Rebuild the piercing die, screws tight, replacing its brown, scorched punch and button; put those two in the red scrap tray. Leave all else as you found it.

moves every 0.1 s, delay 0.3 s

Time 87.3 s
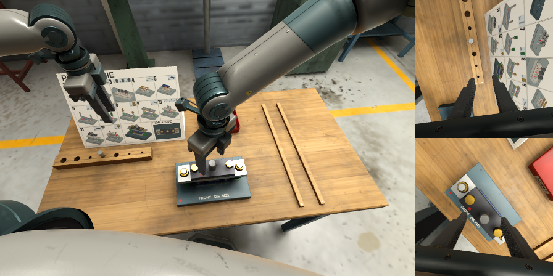C557 R500634315500600500571500571076e569519324 L419619349500600500489500599038e347542304 E512556

R501499499500569500500e497496499
R501500499500569500500
R501499499500569500500e494494498
R501499498500570500500
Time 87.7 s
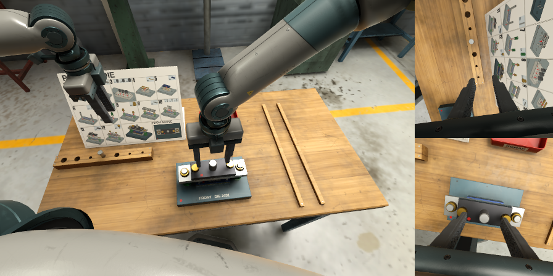C557 R501634315500600500600500504076e569517324 L419619349500600500489500599038e348542304 E512556

R500499498500570500500e494492498
R501499498500569500500
R501499499500565500500
R501499499500547500500
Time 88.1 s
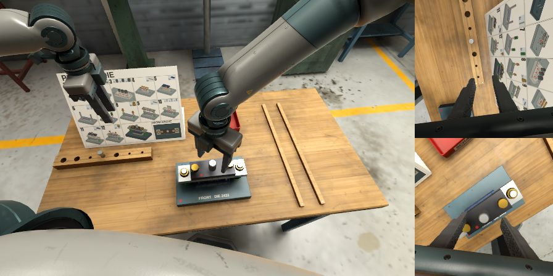C557 R501634315500600500573500432076e568515323 L419619349500600500489500599038e348542304 E512556

R501499499501527500500
hold
hold
hold
